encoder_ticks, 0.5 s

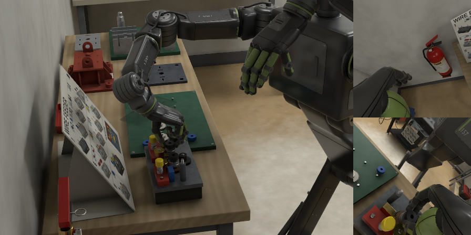R joints 94 26 -105 74 -52 99 55, 446 -142 966, 1 2 -100, -98 18 0, 16, tips 17 33 124, 23 63 124, 5 64 124, -10 40 60, -21 40 54. L joints 128 54 -80 113 95 -100 60, 404 211 1278, 0 0 -100, -100 0 0, 96, tips 15 12 123, 21 -106 124, 4 -106 125, -13 -107 122, -28 -104 102. Torso joints 447. Base. Camera 1109 1028 1766, -45 -76 -47, -85 53 -4
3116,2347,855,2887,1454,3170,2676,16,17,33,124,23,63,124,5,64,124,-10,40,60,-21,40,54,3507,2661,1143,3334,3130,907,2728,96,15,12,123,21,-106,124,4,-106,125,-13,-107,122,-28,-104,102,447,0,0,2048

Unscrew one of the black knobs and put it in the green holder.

3171,2234,790,2999,1201,3293,2134,1,14,47,119,23,58,123,6,56,121,-10,42,56,-21,41,51,3507,2661,1143,3335,3131,907,2728,96,15,12,123,21,-106,124,4,-106,125,-13,-107,122,-28,-104,102,448,0,0,2048
